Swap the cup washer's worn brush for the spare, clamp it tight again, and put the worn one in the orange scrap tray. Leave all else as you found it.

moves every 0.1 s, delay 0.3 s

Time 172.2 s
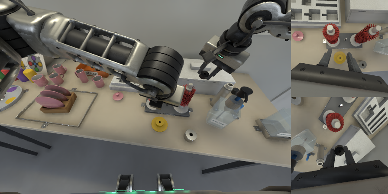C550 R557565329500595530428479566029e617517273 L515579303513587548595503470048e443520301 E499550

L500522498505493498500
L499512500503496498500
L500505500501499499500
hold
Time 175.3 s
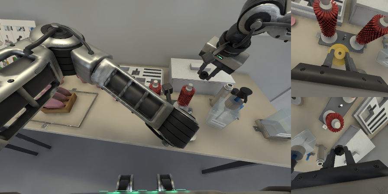C550 R557566329500595530428479566029e617517273 L524591305507578562599500488033e457527301 E499550

L503503520
L501506511
L500508504
L500508501
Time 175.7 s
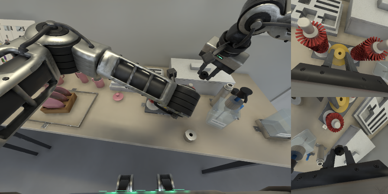C550 R557566329500595530428479566029e618517273 L526591320508578562599500488033e455528301 E499550

L501505499
hold
L500500500
hold
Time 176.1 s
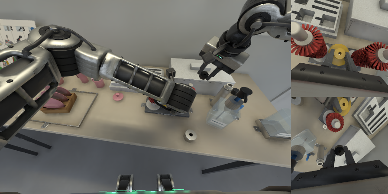C550 R557566329500595530428479566029e618517273 L526594321508578562599500488033e455529301 E499550

L500501500
L500505500
L500509500
L500513500
L500516500e505507499
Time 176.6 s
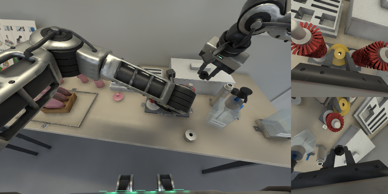C550 R557566329500595530428479566029e618517273 L526595321508578562599500488033e455530301 E499550

L500514500
L500509500
L500504500
L500502500500500500511
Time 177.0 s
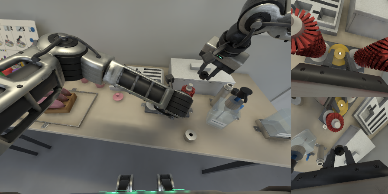C550 R557566329500595530428479566029e617517273 L526601321508578562599500488033e456533301 E499550

hold
hold
hold
hold
